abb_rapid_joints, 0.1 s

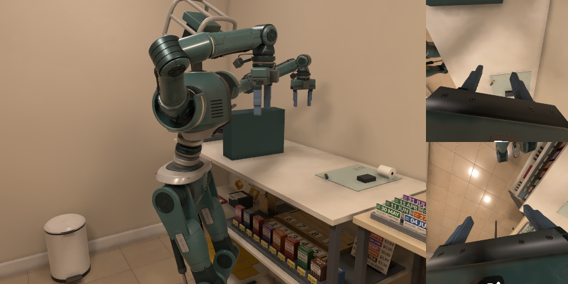R joints 148 55 -117 115 -52 98 -125, 343 -237 396, 0 0 -100, 0 100 0, 110. L joints 74 87 -52 95 91 -112 -52, 364 517 305, 1 0 -100, 87 50 1, 60. Torso joints 468. Base. Camera 591 -1280 562, -35 90 -24, 93 36 -2
T_ROB_R: MoveAbsJ [147.7,54.5,-116.5,115.1,-52.5,97.7,-124.6], vmax, fine, tool0;
T_ROB_R: g_MoveTo 110.0;
T_ROB_L: MoveAbsJ [74.4,86.7,-51.5,95.2,91.0,-112.5,-51.6], vmax, fine, tool0;
T_ROB_L: g_MoveTo 60.1;
Set_torso [467.9];
Set_base [0.0,0.0,0.0];

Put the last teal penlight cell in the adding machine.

T_ROB_R: MoveAbsJ [147.6,54.5,-116.5,115.0,-52.5,97.7,-124.7], vmax, fine, tool0;
T_ROB_L: MoveAbsJ [74.0,86.1,-51.7,95.5,90.9,-111.9,-54.0], vmax, fine, tool0;
Set_base [0.0,-0.1,0.0];
